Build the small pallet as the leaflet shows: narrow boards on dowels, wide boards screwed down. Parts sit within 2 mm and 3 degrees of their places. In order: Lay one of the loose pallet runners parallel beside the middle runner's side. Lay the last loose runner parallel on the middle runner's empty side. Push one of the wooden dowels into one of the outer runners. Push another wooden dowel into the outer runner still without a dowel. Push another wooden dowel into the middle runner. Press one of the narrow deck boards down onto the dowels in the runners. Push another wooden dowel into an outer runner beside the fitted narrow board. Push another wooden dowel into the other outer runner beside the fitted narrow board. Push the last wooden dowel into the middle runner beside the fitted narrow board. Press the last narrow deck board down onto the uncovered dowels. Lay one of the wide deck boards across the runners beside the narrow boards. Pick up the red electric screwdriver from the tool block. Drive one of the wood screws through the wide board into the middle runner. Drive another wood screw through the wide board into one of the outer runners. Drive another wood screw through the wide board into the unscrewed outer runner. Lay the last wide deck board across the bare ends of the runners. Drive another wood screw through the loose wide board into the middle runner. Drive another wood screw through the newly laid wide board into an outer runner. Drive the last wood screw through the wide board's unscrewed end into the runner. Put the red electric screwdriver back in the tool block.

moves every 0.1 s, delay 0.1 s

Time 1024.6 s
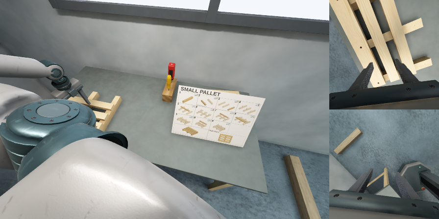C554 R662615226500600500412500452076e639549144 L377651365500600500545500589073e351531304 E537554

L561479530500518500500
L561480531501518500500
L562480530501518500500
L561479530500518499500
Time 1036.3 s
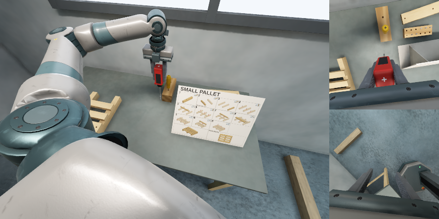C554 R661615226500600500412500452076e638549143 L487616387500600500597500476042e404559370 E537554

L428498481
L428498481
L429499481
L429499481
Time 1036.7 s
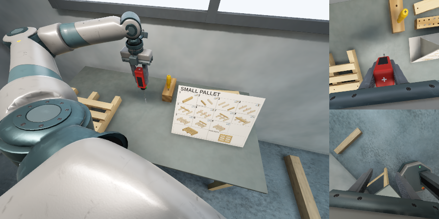C554 R661615226500600500412500452076e638549144 L467616382501600500597500476042e383554356 E537554

L429498480
L429498481e453476439
L429498481
L429498481
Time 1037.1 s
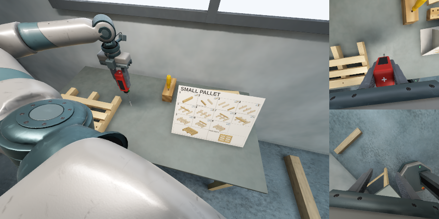C554 R661615226500600500412500452076e638549144 L442616375500600500597500476042e366546337 E537554

L429498481
L429498480e472479434
L429498481e477483436
L430498481
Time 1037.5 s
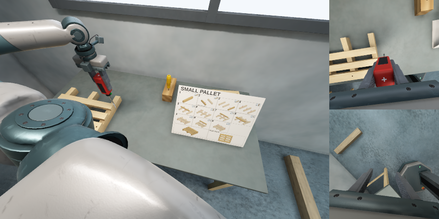C554 R662615226500600500412500452076e639549144 L422616371501600500597499476042e354538316 E537554

L429498481
L430498481
L429498480e492490446
L429498481e494493449
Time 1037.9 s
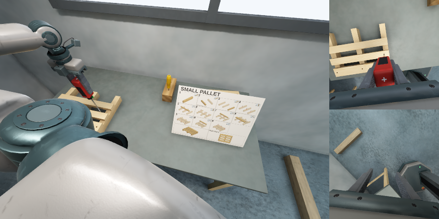C554 R662615226500600500412500452076e639549144 L397616364501600500597499476042e349533296 E537554

L429498480e496496453
L429499480e498496458
L430498481e499498462
L435499482e500499470
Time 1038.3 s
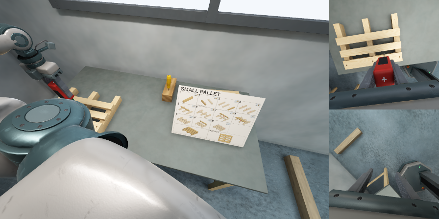C554 R662615226500600500412500452076e639549145 L377616359501600500597499476042e347531280 E537554

L444498485e500501476
L463498489
L480498494
hold
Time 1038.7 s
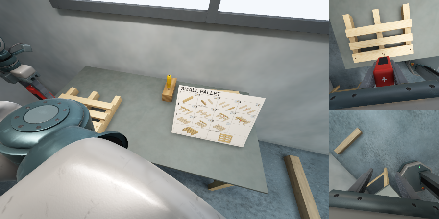C554 R662615226500600500412500452076e639549145 L355616354501600500597499476042e347531271 E537554

hold
hold
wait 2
L501499499
L502499499
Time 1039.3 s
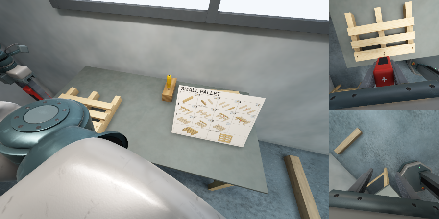C554 R662615226500600500412500452076e639549145 L353616353500600500597500476042e347531270 E537554

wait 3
L500498500
hold
L500500500
L500508499
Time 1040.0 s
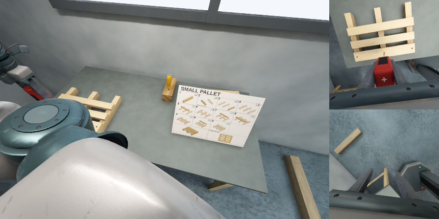C554 R662615226500600500412500452076e639549145 L354616353500600500597500476042e347531270 E537554

L500517499
L500521499
L500521500
L500518500
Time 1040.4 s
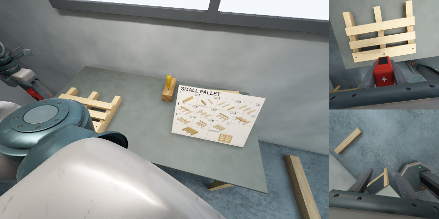C554 R662615226500600500412500452076e639549145 L354620353500600500597500476042e347533271 E537554

L500516499
L500513499
L500511499
L500510499
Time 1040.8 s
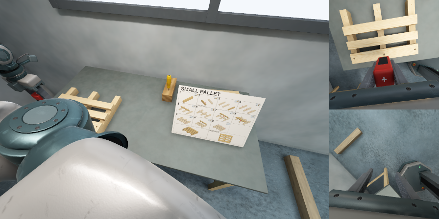C554 R662615226500600500412500452076e639549145 L354626353500600500597500476042e347534272 E537554

L500509499
L500508499
hold
hold
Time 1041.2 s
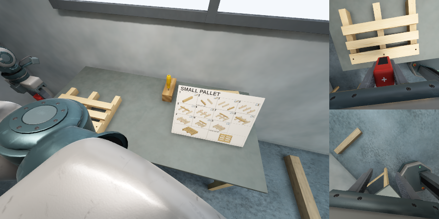C554 R662615227500600500412500452076e638549145 L354628354500600500597500476042e346535274 E537554

hold
L499509500
L499510500e499508501
hold
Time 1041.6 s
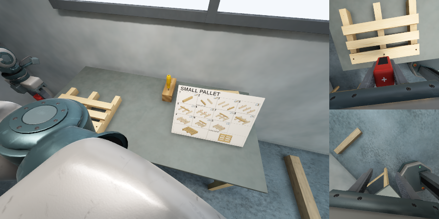C554 R662615227500600500412500452076e638549145 L353628354499600500597501476042e346535274 E537554

L499510500
L499510500
L499510500
L499510500
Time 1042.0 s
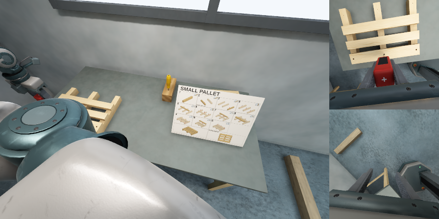C554 R662615227500600500412500452076e638549145 L353629354499600500597501476042e346536274 E537554

L500510500
L500510500
L499510500
L499510500
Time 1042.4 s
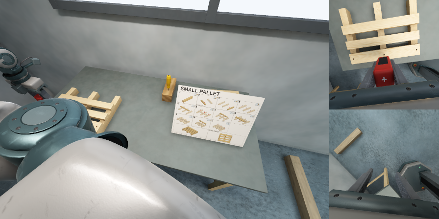C554 R662615227500600500412500452076e638549145 L353629354499600500597501476042e346536274 E537554

L499510500
hold
L499510500
hold
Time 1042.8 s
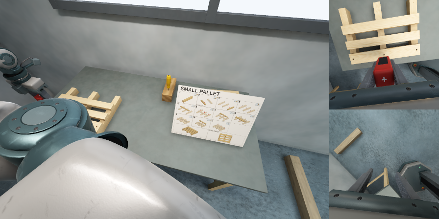C554 R662615227500600500412500452076e638549145 L353629354499600500597501476042e346536274 E537554

L499510500
hold
L499510500
hold
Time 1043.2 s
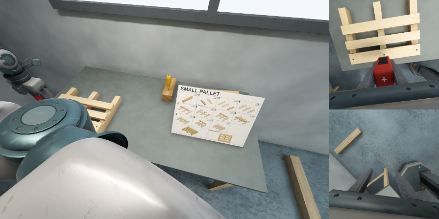C554 R662615227500600500412500452076e638549145 L353630354499600500597501477042e346536274 E537554

hold
hold
hold
hold
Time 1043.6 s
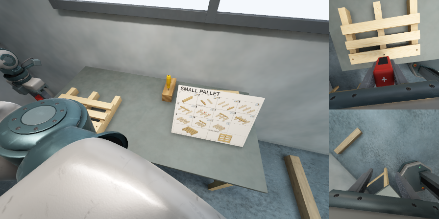C554 R662615227500600500412500452076e638549145 L353630354499600500597501477042e346537274 E537554

hold
L500509500
L500510500
hold
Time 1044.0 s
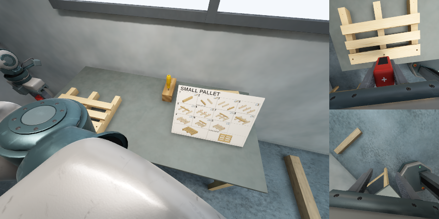C554 R662615227500600500412500452076e638549145 L353630354499600500597501477042e346537274 E537554

L499510500500501499500
L499510500
L499510500
L499511500
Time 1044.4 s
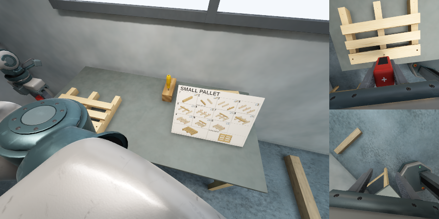C554 R662615227500600500412500452076e638549145 L353631354499600500597501477042e346537274 E537554

hold
hold
L499511500
hold
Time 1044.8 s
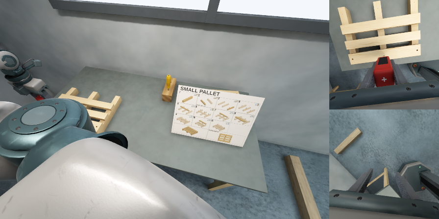C554 R662615227500600500412500452076e638549145 L353631354499600500597501477042e346537274 E537554

L499511500
hold
L499511500
L499511500
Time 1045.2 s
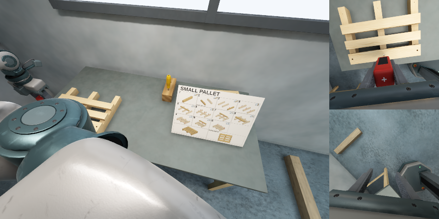C554 R661615227500600500412500452076e638549145 L353631354499600500597501477042e345537275 E537554

L499511500
L500512500
hold
hold
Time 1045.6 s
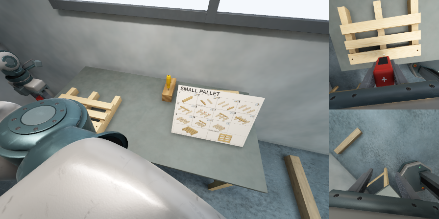C554 R661615227500600500412500452076e638549145 L353631354499600500597501477042e345537275 E537554

L499512500
hold
hold
hold
